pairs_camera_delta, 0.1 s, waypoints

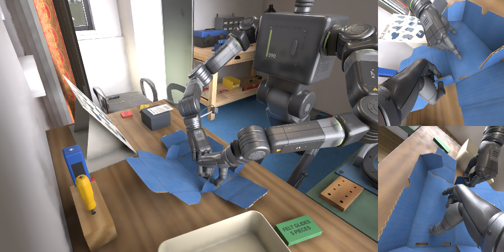R 54 140 823, -1 86 51, 39 47 -79, 70, tips 13 -11 122, 17 105 124, 6 44 74, -10 40 66, -21 39 60. L 64 183 680, -18 92 35, 72 36 -60, 0, tips 16 -39 106, 19 -52 108, 7 -45 63, -10 -43 56, -22 -42 51. Base. Camera 553, 0 -86 -51

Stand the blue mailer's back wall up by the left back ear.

R: position x=-2 y=+12 z=+15 rotation rx=+2.6 ry=+0.4 rz=+1.2 grip=-14 thumb thumb_x=+5 thumb_y=+3 thumb_z=+1 index index_x=-2 index_y=-14 index_z=+3 middle middle_x=+0 middle_y=+0 middle_z=-1 ring ring_x=+0 ring_y=+0 ring_z=+0 little little_x=+0 little_y=+0 little_z=+0 | L: position x=+5 y=+4 z=+4 rotation rx=+0.0 ry=-0.4 rz=-0.8 thumb thumb_x=+5 thumb_y=-19 thumb_z=-11 index index_x=+5 index_y=+20 index_z=-18 middle middle_x=+0 middle_y=+0 middle_z=+0 ring ring_x=+0 ring_y=+0 ring_z=+0 little little_x=+0 little_y=+0 little_z=+0 | base forward=+0 left=+0 turn_left=+0.0
